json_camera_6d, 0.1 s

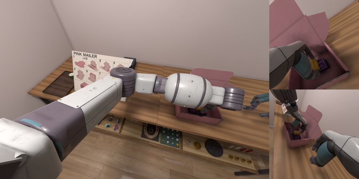R 654 109 551, -17 57 81, -49 -76 43, 28, tips 21 34 153, 30 82 155, 6 82 155. L 421 102 661, -1 66 75, -20 73 -65, 32, tips 22 -21 153, 22 -92 154, 9 -56 79. Base. Head 14 49. Camera 636, 0 -66 -75
{"right": {"position": [0.654, 0.109, 0.551], "rotation": [-0.854, 0.325, -0.407, -0.493, -0.757, 0.428], "gripper": 0.028, "thumb": [0.021, 0.034, 0.153], "index": [0.030, 0.082, 0.155], "middle": [0.006, 0.082, 0.155]}, "left": {"position": [0.421, 0.102, 0.661], "rotation": [0.980, 0.157, -0.121, -0.198, 0.734, -0.649], "gripper": 0.032, "thumb": [0.022, -0.021, 0.153], "index": [0.022, -0.092, 0.154], "middle": [0.009, -0.056, 0.079]}, "base": [0.000, 0.000, 0.000], "head": [0.250, 0.851]}

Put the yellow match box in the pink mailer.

{"right": {"position": [0.653, 0.109, 0.550], "rotation": [-0.854, 0.325, -0.407, -0.493, -0.758, 0.428], "gripper": 0.028, "thumb": [0.022, 0.034, 0.153], "index": [0.030, 0.082, 0.155], "middle": [0.006, 0.083, 0.155]}, "left": {"position": [0.418, 0.109, 0.672], "rotation": [0.980, 0.151, -0.128, -0.198, 0.736, -0.647], "gripper": 0.017, "thumb": [0.022, -0.033, 0.151], "index": [0.024, -0.080, 0.152], "middle": [0.009, -0.056, 0.079]}, "base": [0.000, 0.000, 0.000], "head": [0.250, 0.851]}
